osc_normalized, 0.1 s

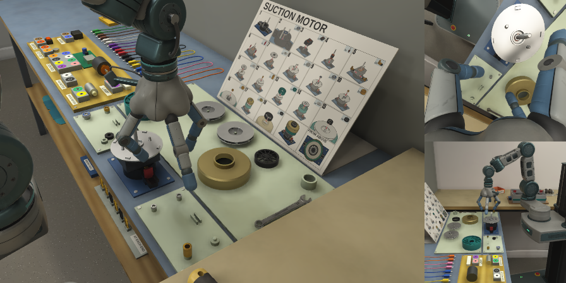R 373 -170 913, -1 1 -100, 94 -33 -1, 70, tips 0 -42 150, 124 0 138, 0 46 156, -124 0 138. Base. Camera 22 -642 1349, 58 57 -58, 71 -71 1

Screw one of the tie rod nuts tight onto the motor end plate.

[0.000, -0.051, -0.070, -0.006, -0.009, -0.127, 0.40, 0.000, 0.029, -0.020, 0.000, 0.000, 0.000, 0.000, -0.031, -0.067, 0.000, 0.000, 0.000, 0.000, 0.000, 0.000]
